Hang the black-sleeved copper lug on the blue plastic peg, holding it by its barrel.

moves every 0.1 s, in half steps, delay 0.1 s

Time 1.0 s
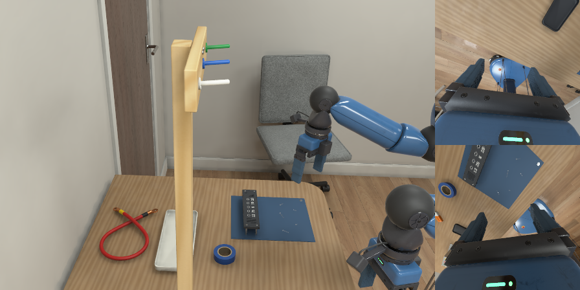C528 R570663507493600500573505568094e649629496 L583663392499600500479500598094e661624392

hold
B500498503
B499493511
B498487522
B497481533
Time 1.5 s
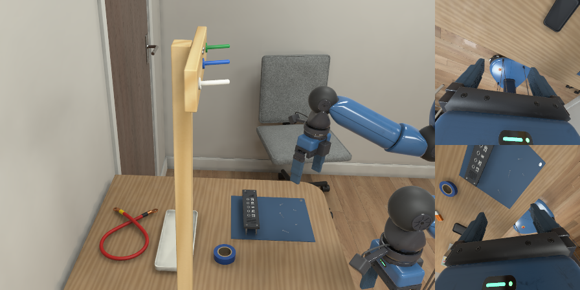C528 R568663506493600500571504570094e648629497 L584663390499600500477500597094e662624393

B496474543
B496469552
B496464560
B496461566
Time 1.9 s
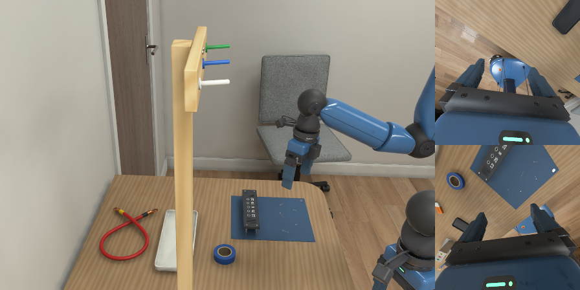C528 R559663499493600499561505579094e640629501 L591663387499600500463500593094e667624399

B496458571
B496456575
B495454577
B495454577
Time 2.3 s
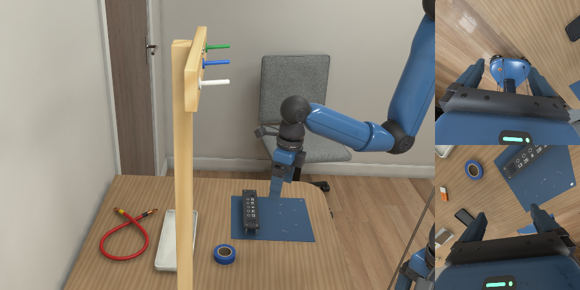C528 R547663486494600498542505591094e626629506 L603663384499600500443500582094e674624412

B495456575
B496458572
B496460567
B496463561
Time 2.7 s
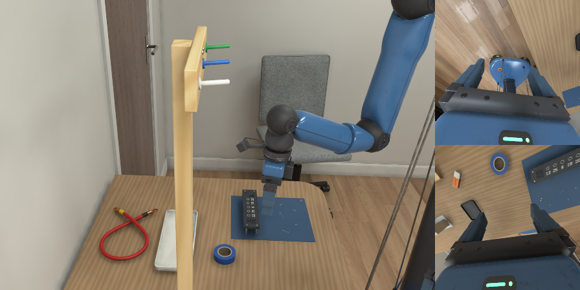C528 R537663470494600496520505598094e610629507 L615663384499600499426500567094e678624427

B496469554
B497474545
B497479535
B498485525
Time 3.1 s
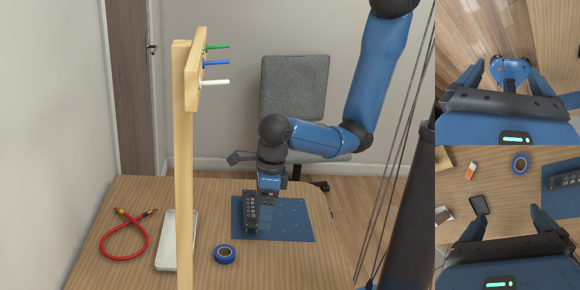C528 R533663458495600496505505600094e598629506 L623663385499600499417500555094e679624438

B499493514
hold
hold
hold
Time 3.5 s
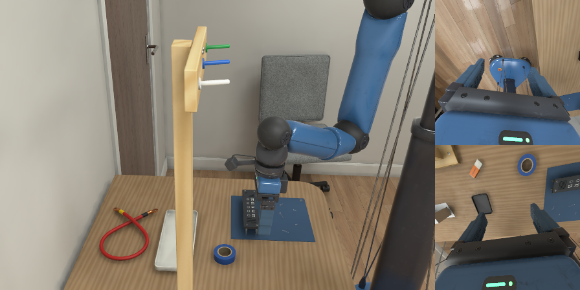C528 R532663455495600495501505600094e595629505 L625663385500600499415500552094e679624442

hold
hold
hold
hold
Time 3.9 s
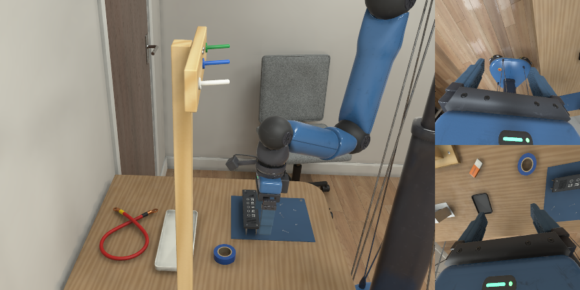C528 R533663455495600495501505600094e595629505 L625663385499600499415500552094e679624442

hold
hold
R481496517497518499494
R455492536495538498485
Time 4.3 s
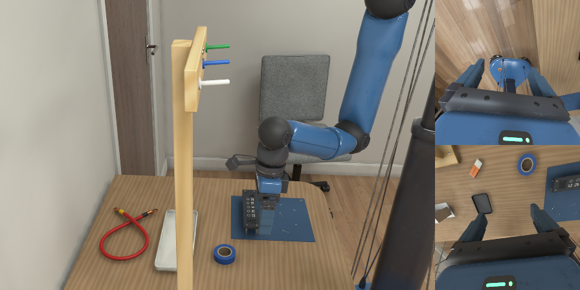C528 R532663455495600495503505600094e595629505 L625663385499600499415500552094e679624442

R437488549494552496500
R426486557494560496472
R421486561492564496500
R421486561492564496487
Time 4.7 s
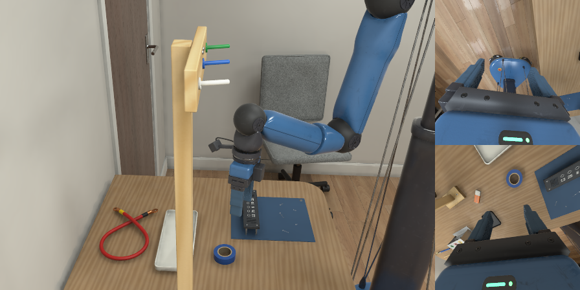C528 R518660467496600492543509590066e589628504 L625663385499600499415500552094e679624442

R421486561492564496500
R421486561492564496490
R421486561492566496500
R422484563494566496495
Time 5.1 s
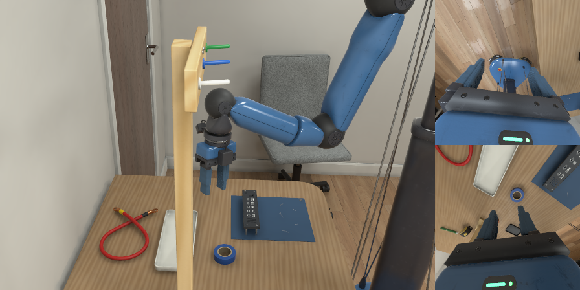C528 R500657480495599488581511557044e578626505 L625663385499600499415500552094e679624442

R422484563494564496500
R420486561492564496500
R420486561492566496500
R422486563494566496500
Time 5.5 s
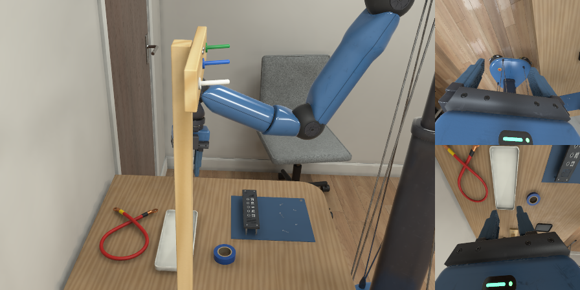C528 R482654494492599485599510510039e565621509 L625663385499600499415500552094e679624442

R422484563492564496500
R421484561492564496500
R421486561492564496500
R423486560494564496500
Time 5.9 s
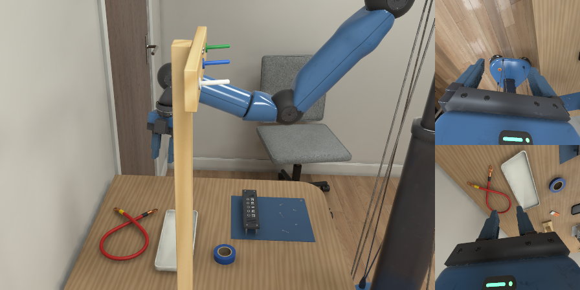C528 R465651508488598484592505460039e551613514 L625663385499600499415500552094e679624442

R435486552495554498500
R450490540496540499500
R472494522497524499500
R487496511500512500500
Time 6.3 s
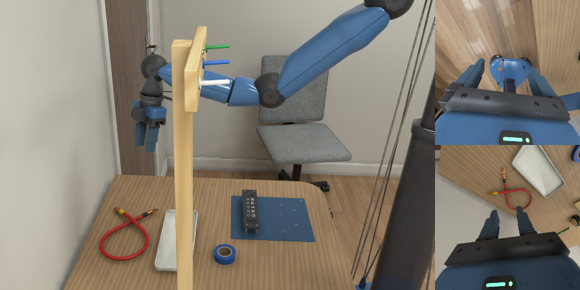C528 R452649518485598485571500430039e540603519 L625663385499600499415500552094e679624442

hold
hold
R499498498500500500500
hold
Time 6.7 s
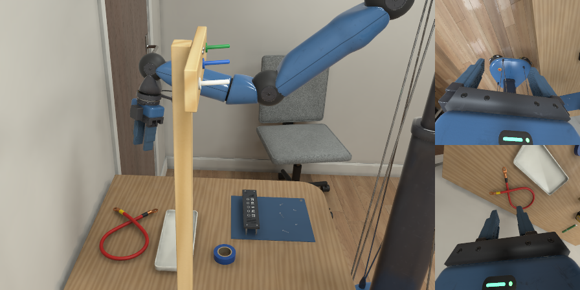C528 R451649519485598486569500428039e539601519 L625663385499600499415500552094e679624442

R500500500
hold
hold
R502500499 L500502500
R502508499e500512500 L500508500e500510500
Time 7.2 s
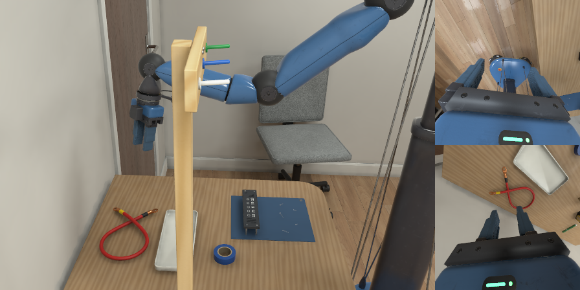C528 R451649519485598486569500427039e538601519 L625663385499600499415500552094e679624442

R500520500e500522500 L500520500e500522500
R500532500e500532500 L500530500e500534500
R498540501e500538500 L500540500e500540500
R500548500e500542500 L500548500e503542501
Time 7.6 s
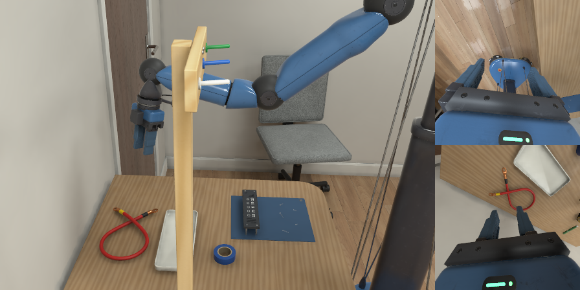C528 R451653519485598486569500427039e539606519 L625668385499600499415500552094e679628442

R500548500e502542499 L500550500e503542501
R500546500e502542499 L503546501e501542502
R501542502e500542500 L503542501e501542502
R501538502e500542500 L500540500e500540500
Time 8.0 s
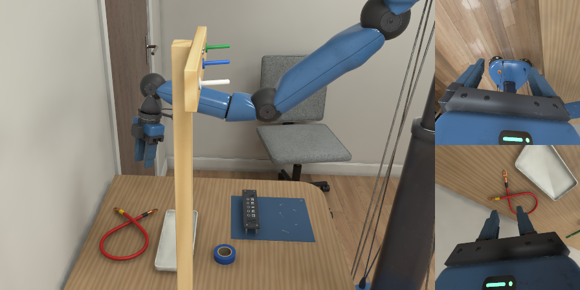C528 R451664519485598486569500427039e539615519 L625679385500600499415500552094e679638442

R500540500e500542500 L500540500e500540500
R502538499e500542500 L500538500e500540500
R502538499e500542500 L500538500e500540500
R500540500e500540500 L500540500e500540500
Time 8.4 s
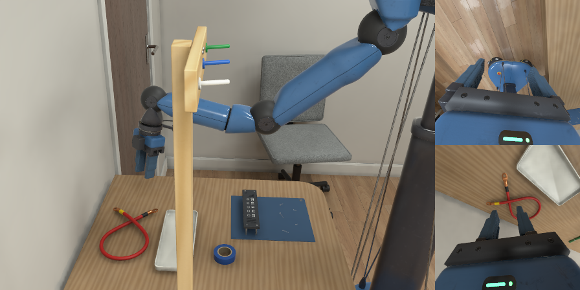C528 R451673519485598486569500427039e539624519 L625688385499600499415500552094e679647442

R500538500e500540500 L500538500e500540500
R500536500e500540500 L500538500e500540500
R500540500e500540500 L500540500e500540500
R500542500e500540500 L501540502e500540500
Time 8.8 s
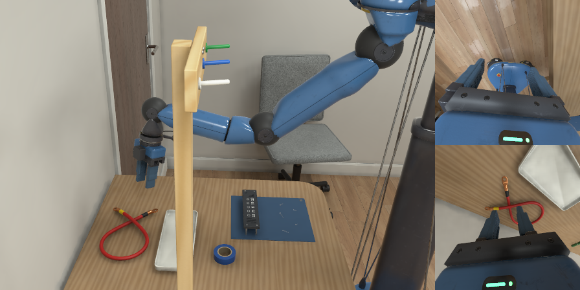C528 R451682519485598486569500427039e539633519 L625696385499600499415500552094e679656442

R500540500e500540500 L501540502e500540500
R500536500e500540500 L500538500e500540500
R500538500e500542500 L502538499e500540500
R500538500e500542500 L502538499e500540500
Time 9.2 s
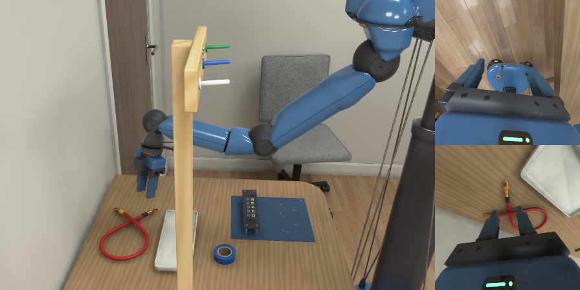C528 R451691519485598486569500427039e539642519 L625705385500600499415500552094e679665442

R500532500e500540500 L500534500e499540498
R500522500e500534500 L500524500e497534499
R500512500e500520500 L500510500e499518498
L500502500
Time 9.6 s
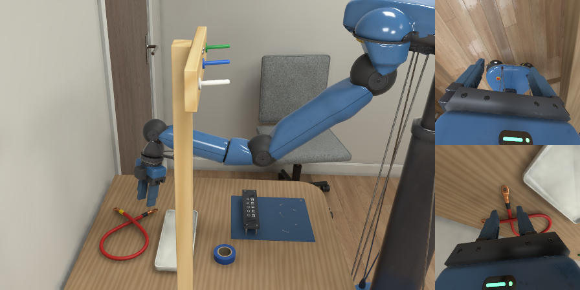C528 R451698519485598486569500427039e539651519 L625713385500600499415500552094e679673442

hold
hold
hold
R503522501500500500493
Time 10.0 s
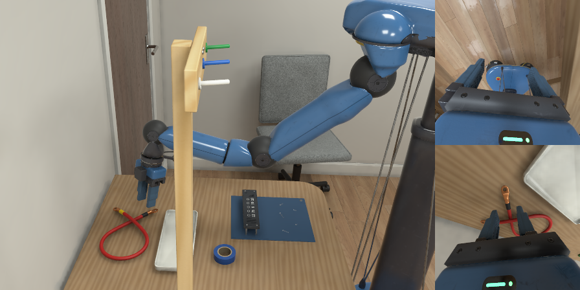C528 R451699519485598486569500427039e538651519 L625713385499600499415500552094e679674442

R504540501500502500488
R503542501
R500534500
R499526498
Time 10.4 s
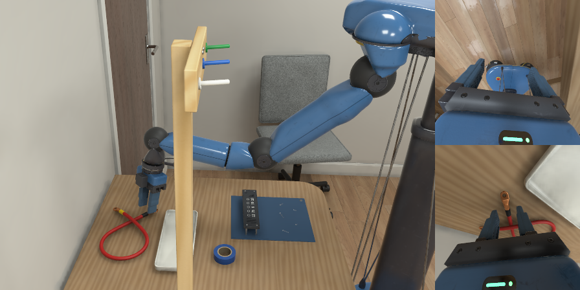C528 R451705519485598486568500427039e539652519 L625713385499600499415500552094e679674442

R499520498502500499500
R500510500
hold
R501502502500500500473
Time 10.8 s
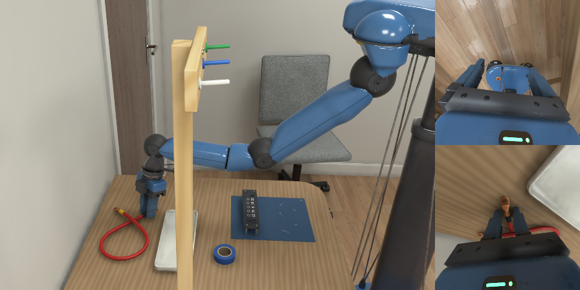C528 R451710519485598487568500427027e539652519 L625713385499600499415500552094e679674442

hold
hold
hold
hold
hold
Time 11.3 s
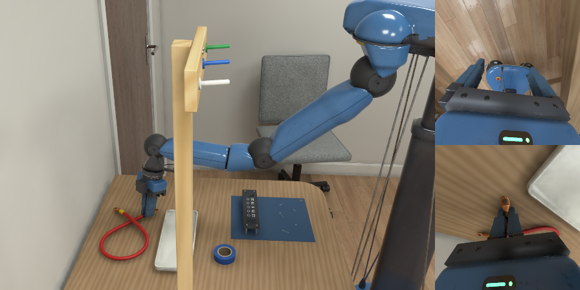C528 R451710519486598487568500427011e539652519 L625713385499600499415500552094e679674442

R498494501500500506500
R497486499502498512500
R498472494505496515500
R494458489510494516500
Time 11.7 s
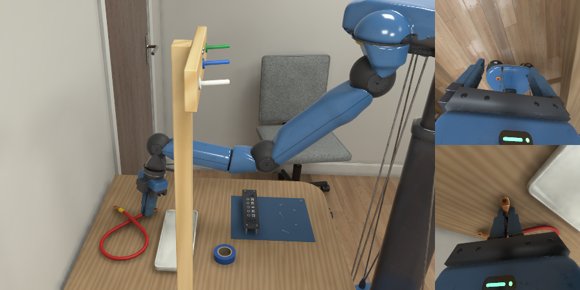C528 R451708519480597488569505428011e541654519 L625713385500600499415500552094e679674442

R492446484512492517500
R488436479513488521500
R483424474516484522500
R480414471517482524500
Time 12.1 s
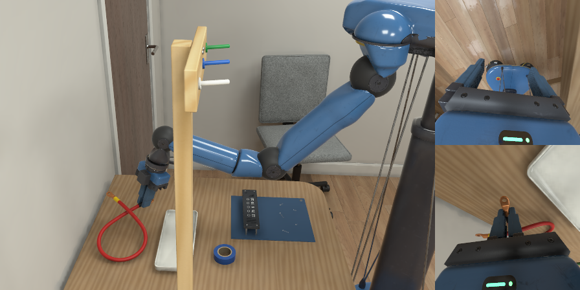C528 R449695515467594496572522434011e546658515 L625713385500600499415500552094e679674442

R479408469517482526500
R479404465519482525500
R477400464520482523500
R475398464520482523500
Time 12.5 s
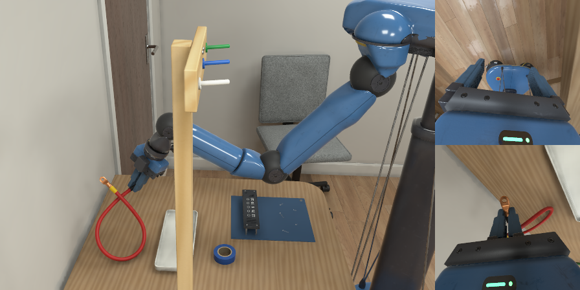C528 R444675507451587503574544450011e546658510 L625713385500600499415500552094e679674442

R475398464522482522500
R475400464524482519500
R476400466525482517500
R476400468526484514500
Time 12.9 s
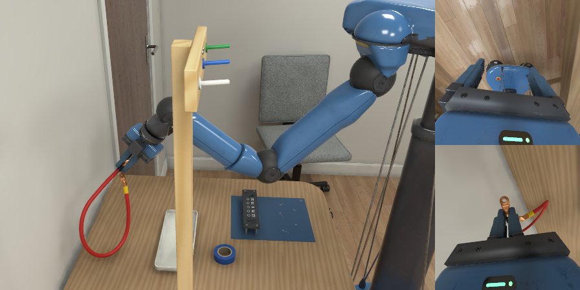C528 R438653500437577511572563471011e541654504 L625713385500600499415500552094e679674442

R481402469526484514500
R488402470527484516500
R497402473527486518500
R506400475527486518500
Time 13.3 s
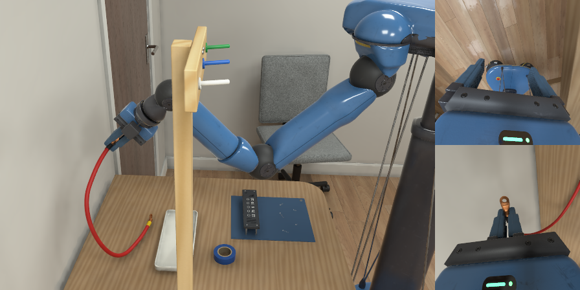C528 R434632493428567518567574494011e535646497 L625713385500600499415500552094e679674442

R519400475527488518500
R530402477526490521500
R541402478525490523500
R548406479524490521500
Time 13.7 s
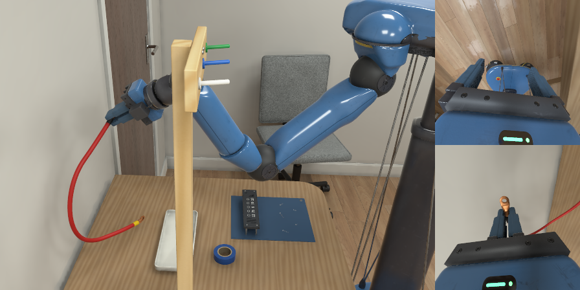C528 R439610487417550524555582517011e535643490 L625713385500600499415500552094e679674442

R554408479522492522500
R559412475520494523500
R564418470520492521500
R569422466517492519500
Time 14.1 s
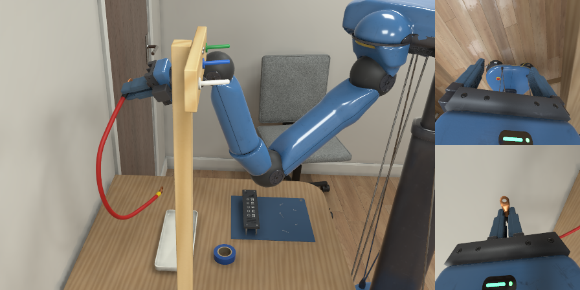C528 R451590482409532525539585535011e537643483 L625713385500600499415500552094e679674442

R572428463517492518500
R575434460514492516500
R576438455514492516500
R577440453513490514500
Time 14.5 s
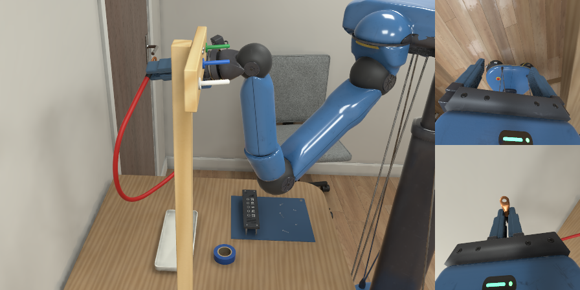C528 R468575473404517522526584548011e542642474 L625713385500600499415500552094e679674442

R577444448513488513500
R579448446512488511500
R577454442511488509500
R576458438511488507500
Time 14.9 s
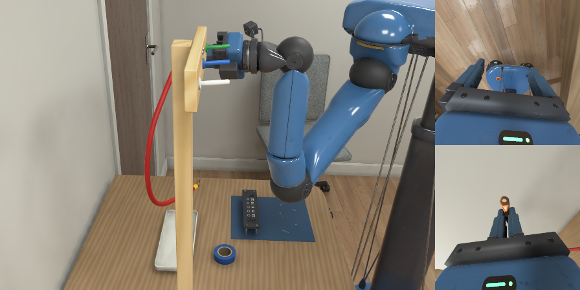C528 R485563461401507515514580558011e549639461 L625713385500600499415500552094e679674442

R577464434512486504500
R575470430513484502500
R570476425515484499500
R566482422518484496500
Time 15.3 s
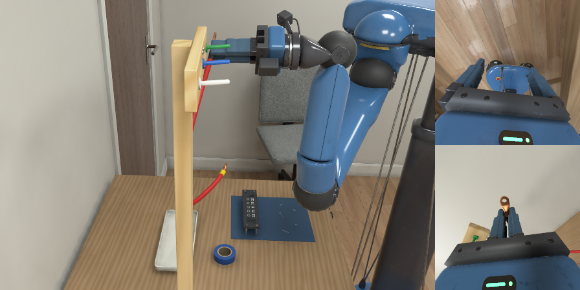C528 R502556446400504504505574567011e560635448 L625713385500600499415500552094e679674442

R559488419520484495500
R552494417523486492500
R543500416526488489500
R533504419528490488500
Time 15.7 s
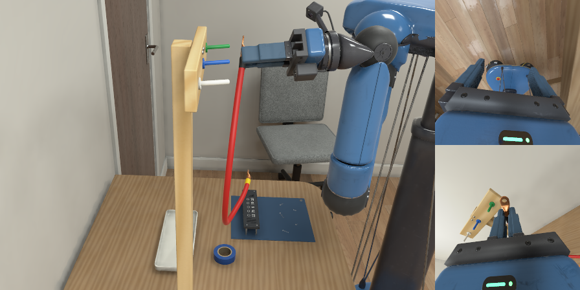C528 R514554428401510494501561579011e573629437 L625713385500600499415500552094e679674442

R523502425528492490500
R514502430526496489500
R505502439524498490500
R498500446524498490500
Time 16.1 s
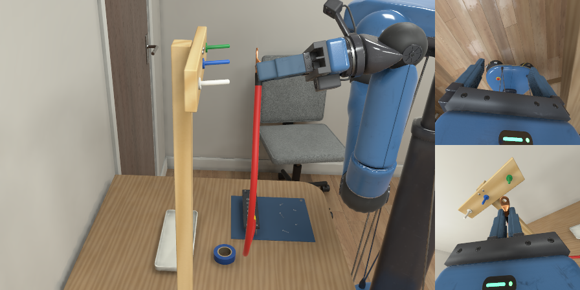C528 R519556411402520493503543590011e580623432 L625713385500600499415500552094e679674442

R495500453520500491500
R493500462516500492500
R495500472513500494500
R495498480509500497500
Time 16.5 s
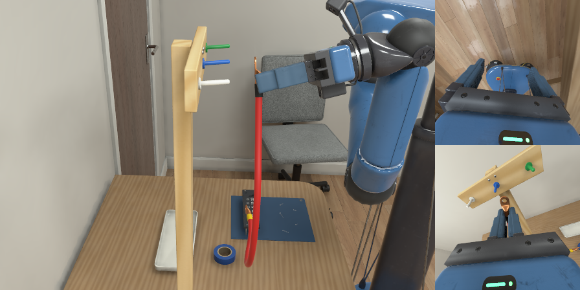C528 R517556401404528497505529596011e581616429 L625713385499600499415500552094e679674442

R497498486508500497500
R497498492
R499498496
hold
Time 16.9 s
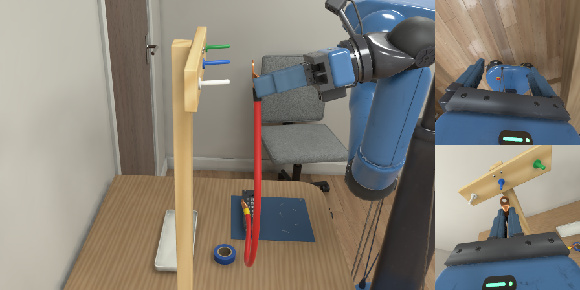C528 R516556398405530498506524597011e581613428 L625713385499600499415500552094e679674442

hold
hold
hold
hold
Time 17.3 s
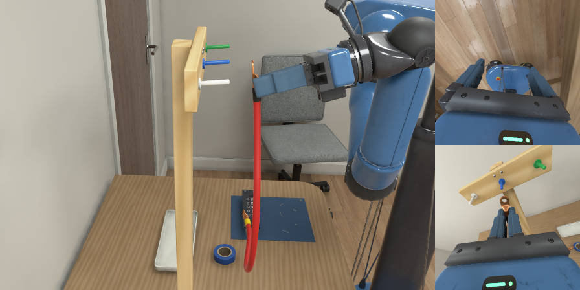C528 R516556398405530498506524597011e580613428 L625713385499600499415500552094e679674442

R503496503
hold
hold
R501498502
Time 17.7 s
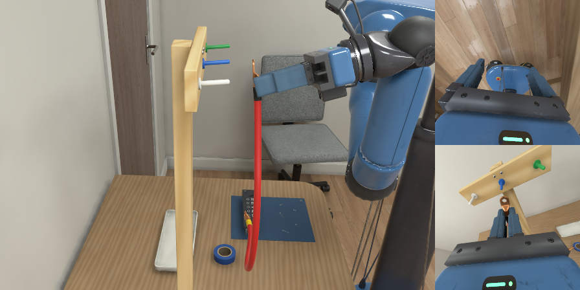C528 R516556398405530498506524597011e581613428 L625713385499600499415500552094e679674442

hold
hold
hold
hold
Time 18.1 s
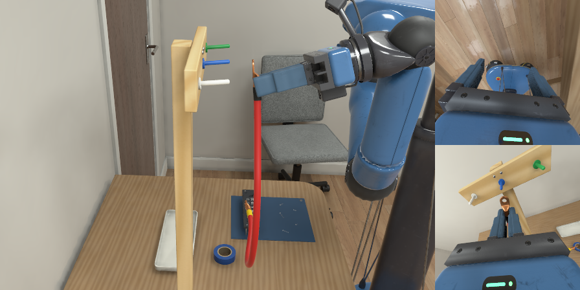C528 R516556398405530498506524597011e581613428 L625713385499600499415500552094e679674442

hold
hold
hold
hold
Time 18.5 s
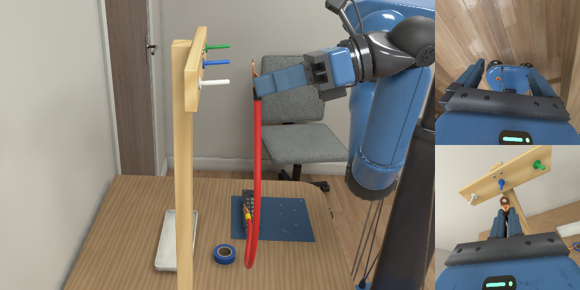C528 R516556398405530498506524597011e581613428 L625713385499600499415500552094e679674442

hold
hold
hold
hold
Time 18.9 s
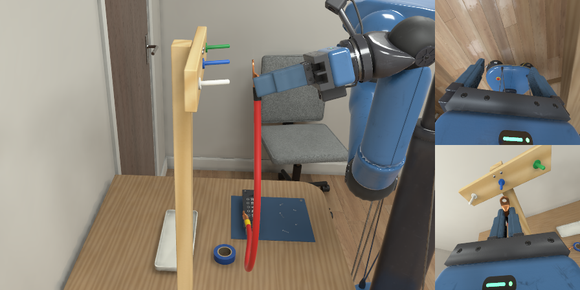C528 R516556398405530498506524597011e581613428 L625713385499600499415500552094e679674442

hold
hold
hold
hold
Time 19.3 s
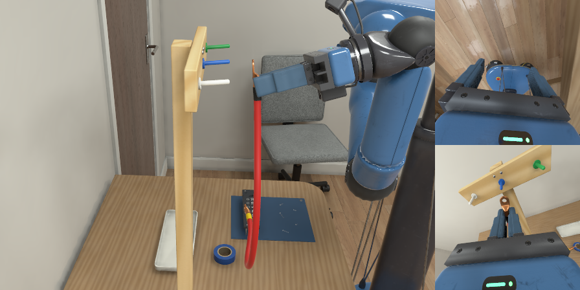C528 R516556398405530498506524597011e581613428 L625713385499600499415500552094e679674442

hold
hold
R485492499
R468488498
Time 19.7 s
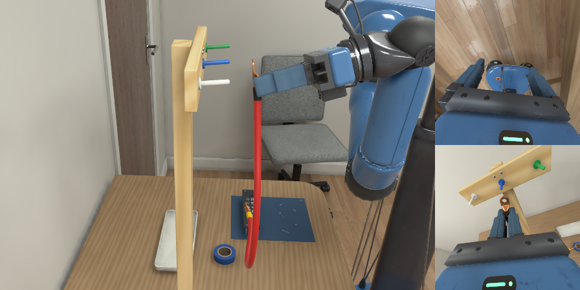C528 R516556398405530498506524597011e581613428 L625713385499600499415500552094e679674442

R466492499
R475496500
R488498502
R498498501
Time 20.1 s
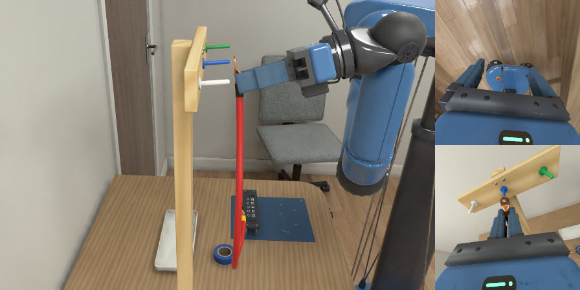C528 R509555398405530498506524597011e576610429 L625713385500600499415500552094e679674442

hold
hold
hold
hold
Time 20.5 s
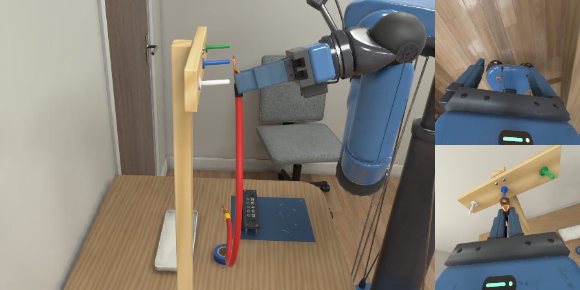C528 R509555398405530498506524597011e576611429 L625713385499600499415500552094e679674442

hold
hold
hold
hold
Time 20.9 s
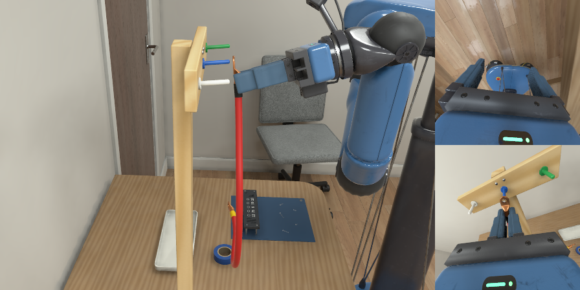C528 R509555398405530498506524597011e576610429 L625713385499600499415500552094e679674442

hold
hold
hold
hold
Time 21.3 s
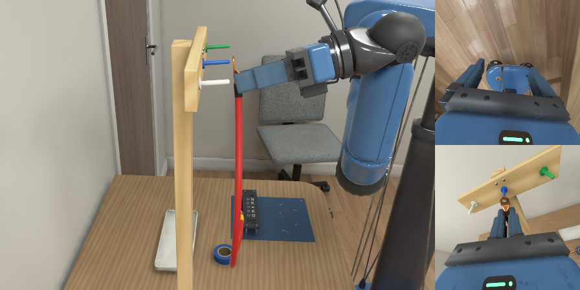C528 R509555398405530498506524597011e576610429 L625713385499600499415500552094e679674442

hold
R498496501
R494496502
R491498503
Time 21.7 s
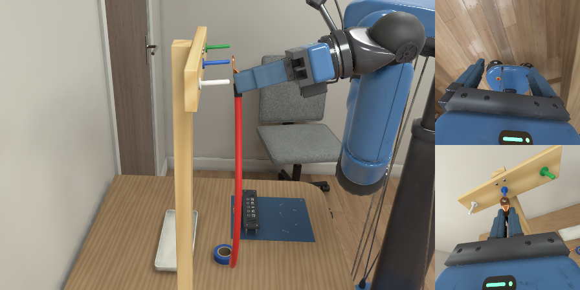C528 R509554398405530498506524597011e575610429 L625713385499600499415500552094e679674442

R486500503
R482500502
R480500503
R480500503
